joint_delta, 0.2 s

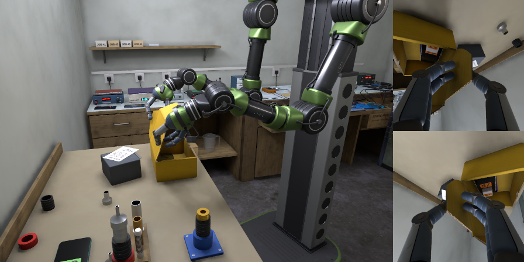R joints 10 -1 118 2 -52 -141, 600 -251 165, 54 35 -77, -75 62 -24, 13, tips 0 -15 146, 12 14 147, -12 15 146. L joints -11 16 96 15 -49 -154, 675 15 164, 28 -58 -77, 96 14 24, 13, tips 0 16 145, 12 -14 146, -12 -14 146. Torso joints 652. Base. Camera 980 751 485, -47 -81 -34, -86 50 0

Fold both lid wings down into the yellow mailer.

R524550468564423463499t500500500i500500500m500498500 L512551450539435478499i500500500m500502500 B500500500
